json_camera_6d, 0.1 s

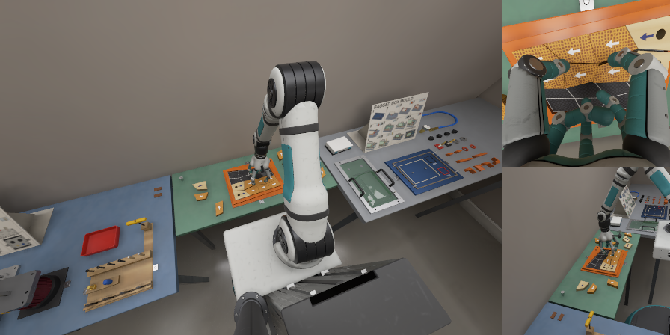R 42 44 937, -3 69 73, -70 -53 48, 51, tips 0 -51 146, 58 -19 147, 15 20 147, -14 19 147, 20 7 93. Base. Camera 867, 0 -56 -83
{"arm": {"position": [0.042, 0.044, 0.937], "rotation": [-0.712, 0.497, -0.496, -0.702, -0.530, 0.476], "gripper": 0.051, "thumb": [0.000, -0.051, 0.146], "index": [0.058, -0.019, 0.147], "middle": [0.015, 0.020, 0.147], "ring": [-0.014, 0.019, 0.147], "little": [0.020, 0.007, 0.093]}, "base": [0.000, 0.000, 0.000]}

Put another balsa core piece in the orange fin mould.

{"arm": {"position": [-0.008, 0.051, 0.932], "rotation": [-0.401, 0.675, -0.620, -0.916, -0.313, 0.251], "gripper": 0.050, "thumb": [0.000, -0.052, 0.147], "index": [0.058, -0.019, 0.147], "middle": [0.015, 0.020, 0.147], "ring": [-0.014, 0.019, 0.147], "little": [0.020, 0.007, 0.093]}, "base": [0.000, 0.000, 0.000]}
